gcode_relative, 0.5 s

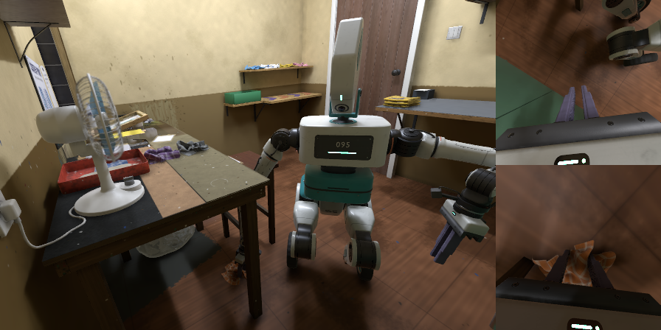R 68 -483 14, -1 -17 -99, 98 -20 2, 45. L 371 277 571, 2 -20 -98, -100 2 -2, 16. Base. Camera 1054 -99 1134, -88 -27 -38, -27 96 -6

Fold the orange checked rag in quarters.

T1 G91 G1 X0.3 Y0.5 Z-0.1 A-0.1 B0.1 C0.1 S35.5
